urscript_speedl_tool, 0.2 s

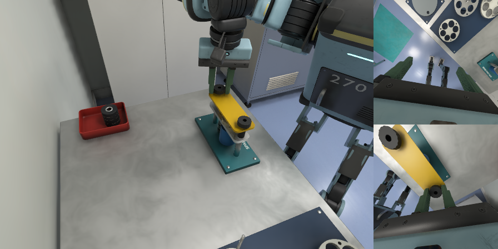R 85 358 488, 0 100 0, -100 0 5, 29. L 366 274 159, 0 100 0, -78 0 63, 110. Base. Camera 491, 0 71 71, 100 -1 0

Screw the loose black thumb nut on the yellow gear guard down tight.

speedl(in_tool([0.000, 0.000, 0.000, 0.00, 0.01, 2.23]), a=5) # right
rq_move(254) # right
speedl(in_tool([0.000, 0.000, 0.000, 0.00, 0.00, 0.00]), a=5) # left
rq_move(0) # left
set_base([0.000, 0.000, 0.00])
